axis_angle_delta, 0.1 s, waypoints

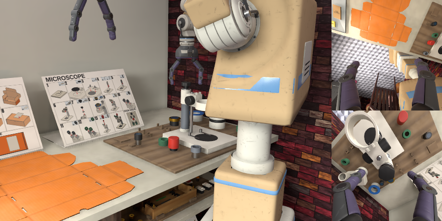R 360 -296 245, 0 0 -100, 86 51 0, 101, tips 0 -59 146, 0 58 147. L 350 289 438, 0 0 -100, 0 -100 0, 126, tips 0 75 146, 0 -74 147. Base. Camera -192 939 452, 45 -86 -24, -88 -47 1

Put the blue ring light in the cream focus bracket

right position: 0.3 -1.2 1.6; gripper: 10.1; thumb: 0.0 0.0 0.0; index: 0.0 0.1 0.0
left position: 0.0 0.0 0.0; rotation: -0.31 -0.95 0.07 0.1
base: 0.0 0.0 0.1
